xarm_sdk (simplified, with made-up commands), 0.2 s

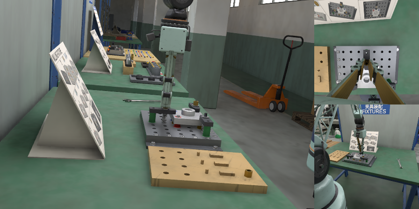R 770 110 102, 0 0 -100, -14 -99 0, 16. Camera 944 1317 351, -12 -97 -22, -99 10 10
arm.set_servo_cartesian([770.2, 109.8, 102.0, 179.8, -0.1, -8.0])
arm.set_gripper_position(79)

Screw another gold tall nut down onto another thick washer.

arm.set_servo_cartesian([769.1, 110.2, 102.2, 179.8, -0.1, -28.5])
arm.set_gripper_position(63)
